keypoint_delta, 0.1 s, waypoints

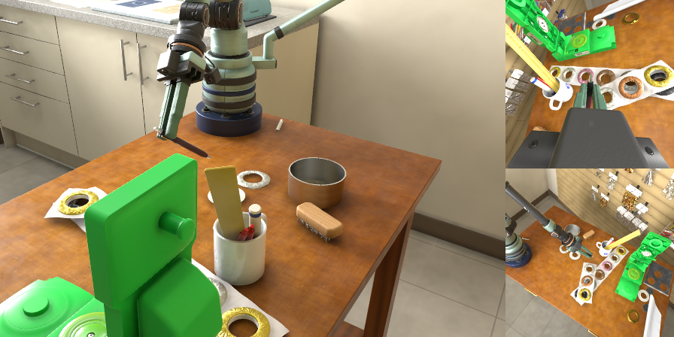R -136 342 741, -14 67 -73, -76 40 51, 10. Camera 520, 1 48 87, 100 -2 0

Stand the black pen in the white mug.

R536500456512457473521445452
